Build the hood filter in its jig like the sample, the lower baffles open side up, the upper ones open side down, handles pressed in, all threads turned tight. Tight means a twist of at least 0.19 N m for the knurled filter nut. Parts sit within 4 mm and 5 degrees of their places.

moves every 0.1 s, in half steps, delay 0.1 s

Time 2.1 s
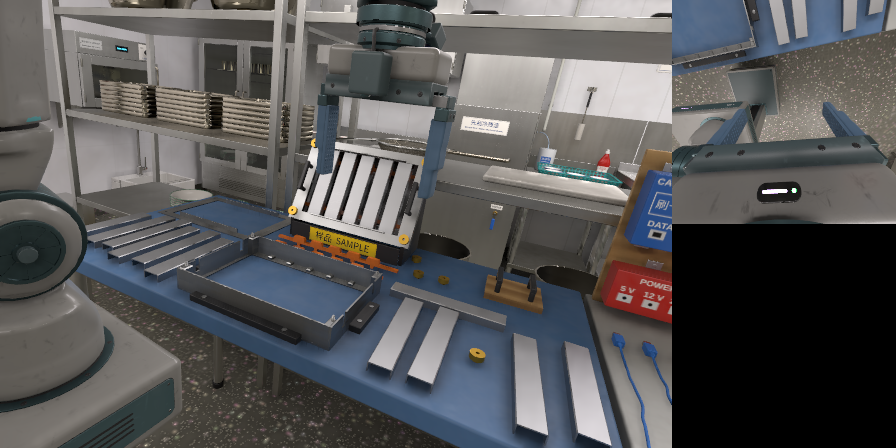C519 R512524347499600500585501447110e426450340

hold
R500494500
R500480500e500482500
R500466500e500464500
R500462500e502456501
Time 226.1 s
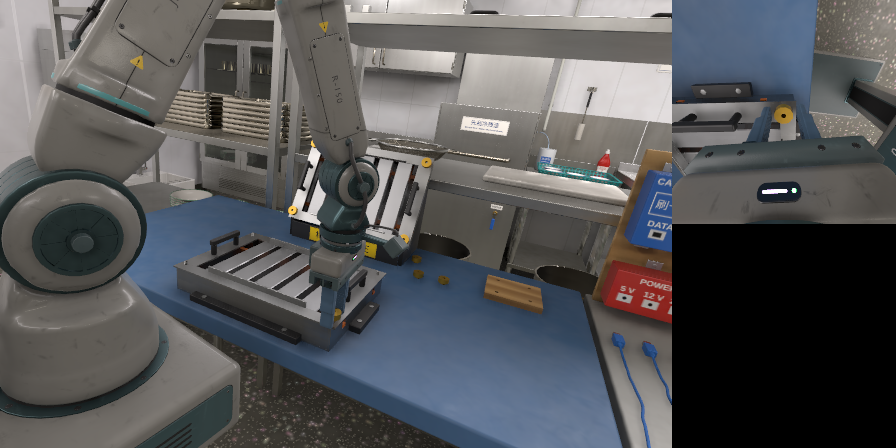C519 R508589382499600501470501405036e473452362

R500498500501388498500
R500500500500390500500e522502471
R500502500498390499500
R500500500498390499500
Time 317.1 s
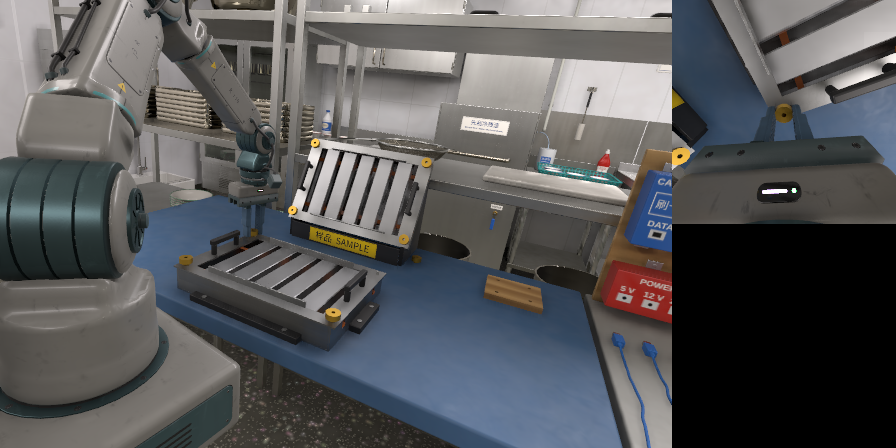C519 R458589466500600500424500435023e424475406

R501502498500584500500
R501502498500578500500
R501502498498550499500e474514505
R501502498498520499500
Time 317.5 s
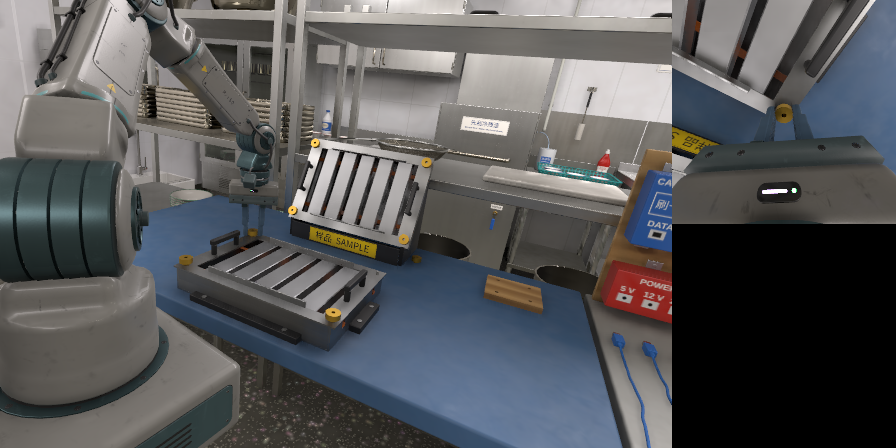C519 R458589466500600500400500491023e418478407

hold
hold
R500502500500502500512
hold
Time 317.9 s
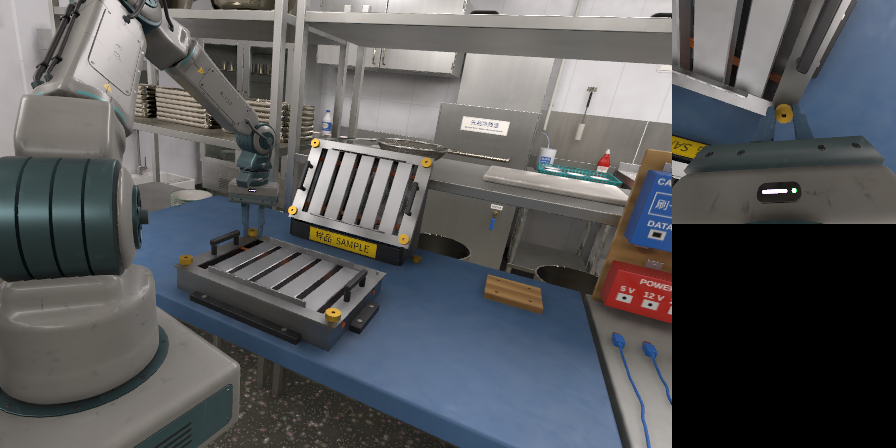C519 R458589466500600499400500499024e417479407

hold
hold
hold
hold
R501476498
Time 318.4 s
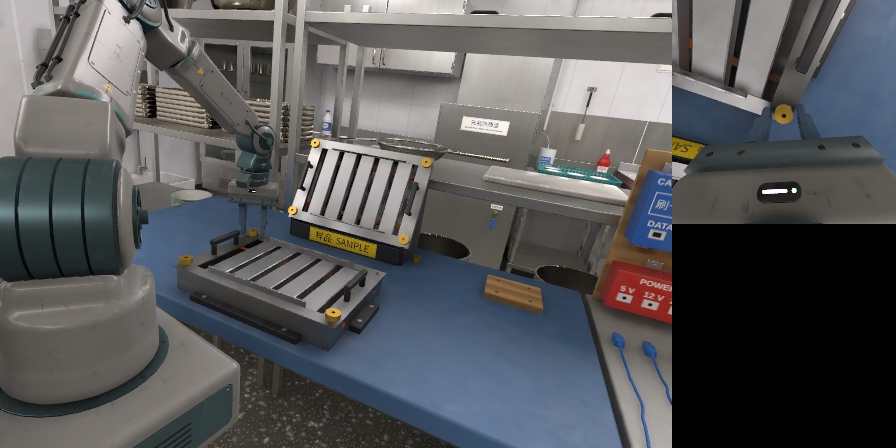C519 R458589466500600499400500500036e417480407

R501452498
R500436500
R499434502
R500448500
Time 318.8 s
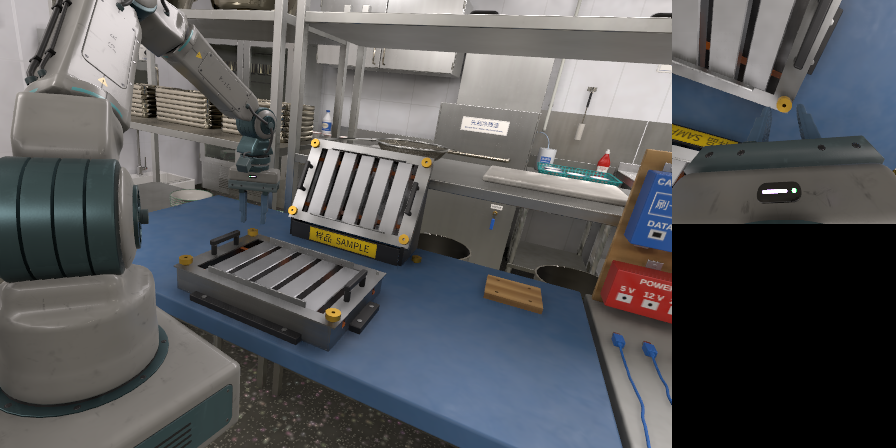C519 R458579466500600500400500500036e416475404

R501468498
R500486500
hold
R500500500
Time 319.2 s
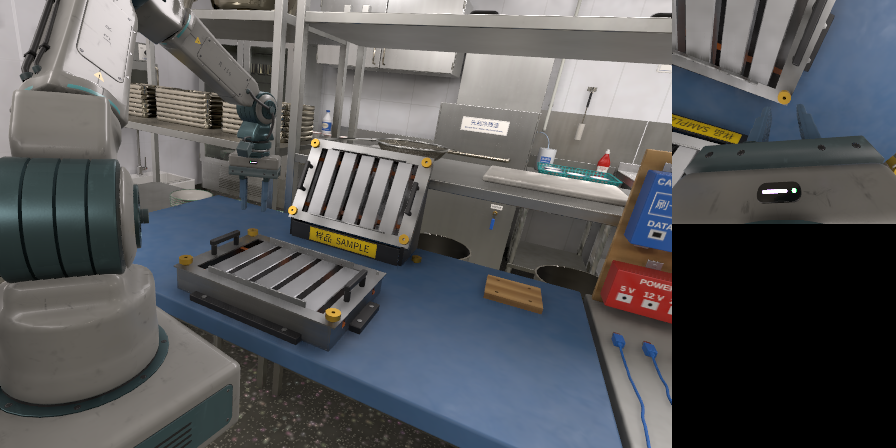C519 R458573466500600499400500500036e416472401

hold
B501500500
B510500500
B525500500
R502502504500500500500 B538500500
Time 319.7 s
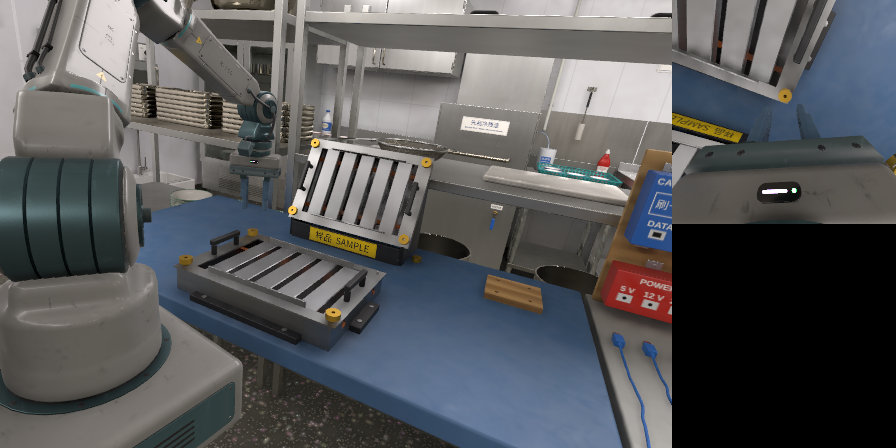C519 R459572467500600500400500500036e417472402

B543500499
B537500499
B523500500
hold
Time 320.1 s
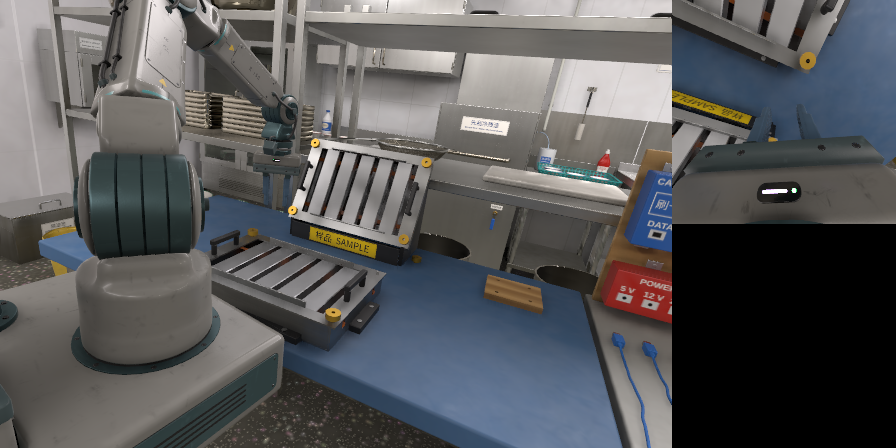C519 R470573482500600499400500500036e427472415

hold
hold
hold
hold
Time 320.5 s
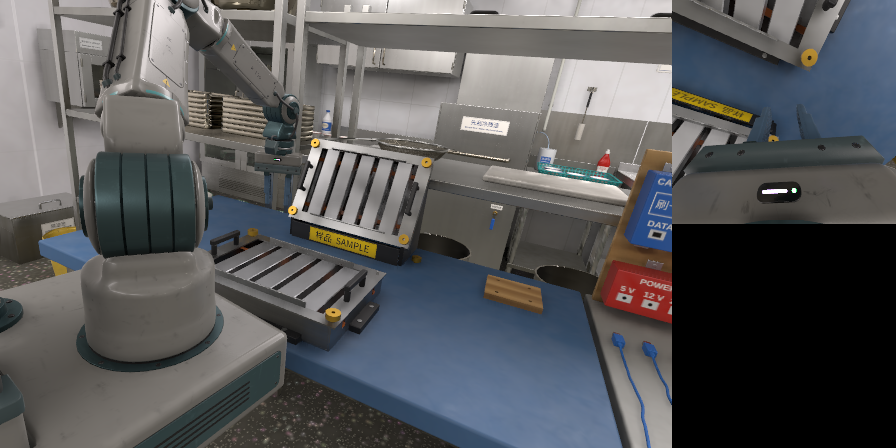C519 R470573482500600500400500500036e428472417

hold
R518502485498488499503
R540506468498472496500
R564508452497458494500
